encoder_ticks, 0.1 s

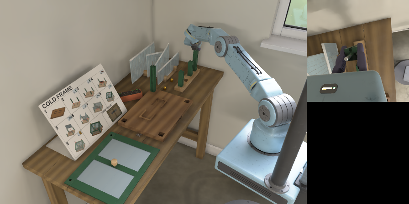R joints 29 71 8 36 -62 63 -127, 724 -444 182, 13 -60 -79, -98 -21 0, 25. Torso joints 587. Base. Camera -173 988 1018, 53 -59 -60, -75 -66 -1
2382,2861,2136,2455,1342,2769,607,25,587,0,0,2048

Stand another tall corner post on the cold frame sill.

2382,2849,2136,2459,1344,2775,601,0,587,0,0,2048
